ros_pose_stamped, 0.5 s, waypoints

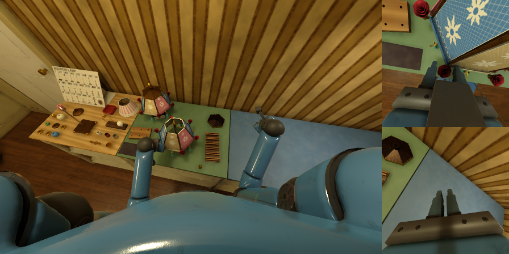R 489 -431 275, 60 -32 -74, 29 -77 57, 13. L 433 166 137, 34 -9 -94, -25 -97 0, 41. Base. Camera 99 -4 885, 54 -3 -84, -6 -100 0
right_pose: {position: {x: 0.4888, y: -0.4314, z: 0.2753}, orientation: {x: 0.902, y: 0.231, z: 0.269, w: 0.245}}
right_gripper: {position: 0.0129}
left_pose: {position: {x: 0.4333, y: 0.1659, z: 0.1375}, orientation: {x: 0.976, y: -0.124, z: 0.178, w: 0.023}}
left_gripper: {position: 0.0412}
base: {forward: 0.0000, left: 0.0000, turn_left: 0.000}

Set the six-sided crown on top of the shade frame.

right_pose: {position: {x: 0.5313, y: -0.3940, z: 0.2453}, orientation: {x: 0.833, y: 0.440, z: 0.230, w: 0.245}}
left_pose: {position: {x: 0.4265, y: 0.2164, z: 0.1775}, orientation: {x: 0.980, y: -0.065, z: 0.188, w: 0.007}}
base: {forward: 0.0001, left: 0.0005, turn_left: 0.000}
